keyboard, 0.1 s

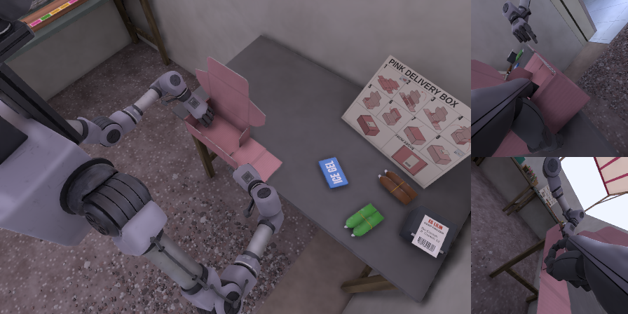R -32 963 416, 2 91 42, -68 -29 67, 0, tips 32 78 94, 26 110 121, 5 40 64, -11 37 58, -27 36 54. L -212 990 718, 16 97 19, -69 -3 72, 53, tips 15 -12 124, 24 -80 125, 5 -80 125, -13 -75 122, -34 -76 110. Base. Camera 1810, -6 88 47, 100 6 0

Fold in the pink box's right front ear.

R> d8 w9 k1 e1 j1 L> x1
